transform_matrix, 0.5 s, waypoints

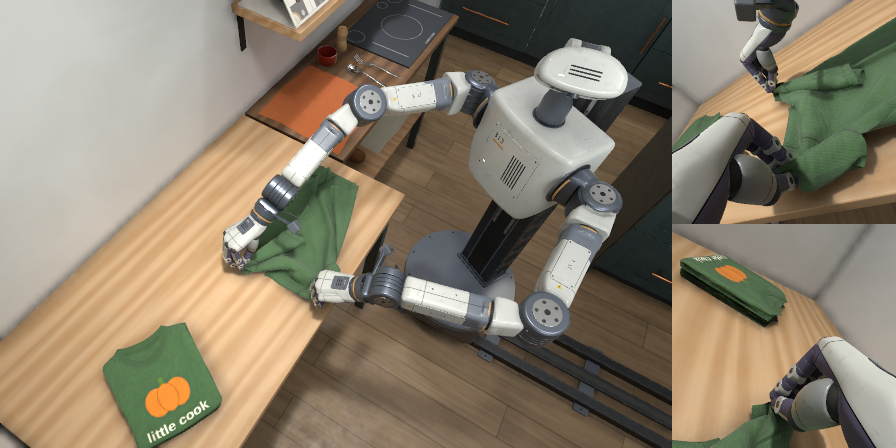R 845 -137 846, 26 17 -95, 96 7 27, 0, tips 14 41 124, 20 47 125, 3 50 126, -13 47 121, -28 49 109. L 688 36 848, 10 -18 -98, -68 71 -20, 0, tips 15 -39 125, 22 -53 126, 4 -52 126, -13 -47 122, -28 -49 109. Base. Camera 981 457 1917, -33 -46 -83, -87 50 7
right matrix: -0.114 0.960 0.257 0.845 0.982 0.070 0.174 -0.137 0.149 0.272 -0.951 0.846; gripper: 0.000; thumb: 0.014 0.041 0.124; index: 0.020 0.047 0.125; middle: 0.003 0.050 0.126; ring: -0.013 0.047 0.121; little: -0.028 0.049 0.109
left matrix: -0.727 -0.680 0.096 0.688 -0.685 0.706 -0.182 0.036 0.056 -0.198 -0.979 0.848; gripper: 0.000; thumb: 0.015 -0.039 0.125; index: 0.022 -0.053 0.126; middle: 0.004 -0.052 0.126; ring: -0.013 -0.047 0.122; little: -0.028 -0.049 0.109
base: 0.000 0.000 0.000

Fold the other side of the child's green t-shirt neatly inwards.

right matrix: -0.115 0.967 0.229 0.847 0.984 0.080 0.157 -0.135 0.134 0.243 -0.961 0.843; thumb: 0.019 0.068 0.110; index: 0.019 0.032 0.117; middle: 0.005 0.040 0.121
left matrix: -0.727 -0.679 0.102 0.686 -0.684 0.705 -0.187 0.040 0.055 -0.206 -0.977 0.847; thumb: 0.019 -0.071 0.109; index: 0.019 -0.035 0.118; middle: 0.004 -0.043 0.121; ring: -0.013 -0.048 0.122; little: -0.028 -0.050 0.109
